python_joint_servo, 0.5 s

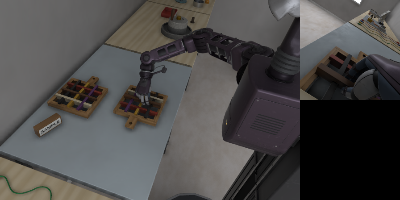R joints 68 55 -99 72 129 -64 -86, 432 -255 889, -21 1 -98, 4 100 0, 7, tips 12 28 104, 20 48 105, 5 48 105, -8 33 49, -17 31 48. Torso joints 760. Base. Camera 244 556 1653, 16 -73 -67, -95 -30 10
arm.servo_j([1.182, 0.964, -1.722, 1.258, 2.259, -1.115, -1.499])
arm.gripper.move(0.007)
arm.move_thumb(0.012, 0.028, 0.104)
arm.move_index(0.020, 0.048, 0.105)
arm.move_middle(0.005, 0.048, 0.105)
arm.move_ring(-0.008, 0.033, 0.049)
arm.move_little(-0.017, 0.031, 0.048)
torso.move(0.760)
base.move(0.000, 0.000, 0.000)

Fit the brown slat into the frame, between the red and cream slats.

arm.servo_j([1.173, 0.957, -1.718, 1.241, 2.262, -1.116, -1.510])
arm.gripper.move(0.000)
arm.move_thumb(0.014, 0.045, 0.098)
arm.move_index(0.018, 0.039, 0.102)
arm.move_middle(0.004, 0.040, 0.101)
arm.move_little(-0.016, 0.031, 0.049)
